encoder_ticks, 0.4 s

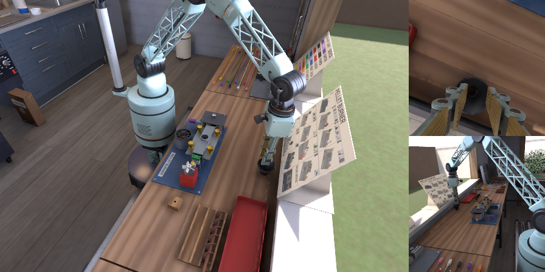R joints 120 40 83 0 58 135, -401 -747 97, 1 2 -100, 96 26 2, 36. Torso joints 22. Base. Camera -1151 -692 823, 72 21 -66, 30 -95 3
3413,2505,2997,2049,2705,3581,36,22,0,0,2048

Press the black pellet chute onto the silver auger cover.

3413,2514,2990,2053,2685,3591,36,22,0,0,2048
